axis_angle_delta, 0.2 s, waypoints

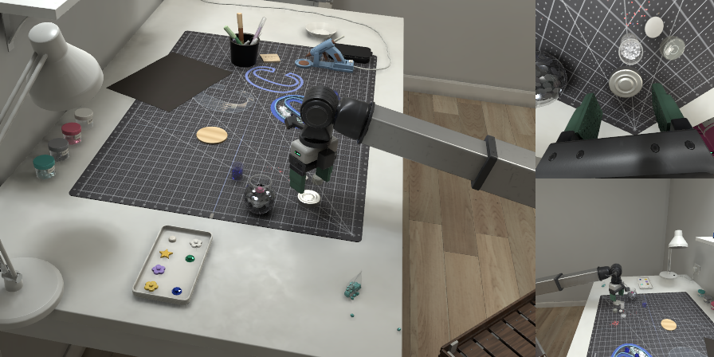R 630 652 62, 0 0 -100, 8 -100 0, 68. Camera -242 1447 896, 64 -50 -58, -57 -82 6

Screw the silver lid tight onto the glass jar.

position: -0.1 -0.1 -1.5
